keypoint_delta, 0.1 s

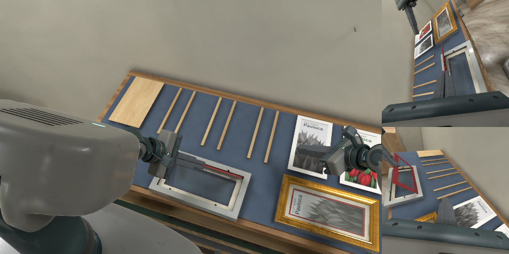R 332 850 591, -50 64 58, 76 0 65, 0. L 19 874 553, 69 69 20, -31 53 -79, 1. Base. Camera 1004, -1 78 63, 100 1 0

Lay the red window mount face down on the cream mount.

R500500500 L501506500501497503498502496 B500500500
